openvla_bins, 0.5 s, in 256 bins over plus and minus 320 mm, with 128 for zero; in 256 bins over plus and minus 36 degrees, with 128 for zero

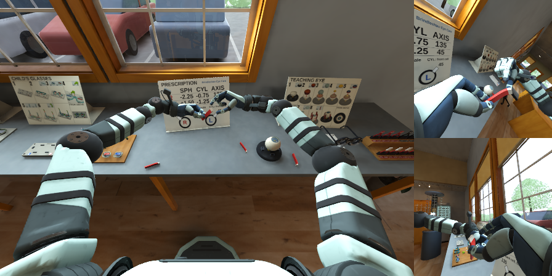R 34 -120 543, -83 55 -2, -55 -83 2, 18, tips 13 18 105, 13 60 106, 5 37 62, -8 34 55. L -13 -93 575, 79 51 -34, -57 40 -72, 0, tips 14 -31 105, 14 -44 106, 5 -37 54, -8 -36 48. Base. Head 0 49. Camera 647, 0 -66 -75

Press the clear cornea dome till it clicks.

122 133 130 109 124 132 36 128 130 128 128 126 128 128 128 128 128 128 128 128 128 128 128 128 128 1 127 128 128 128 128 128 128 128 128 128 128 128 128 128 128 128 128
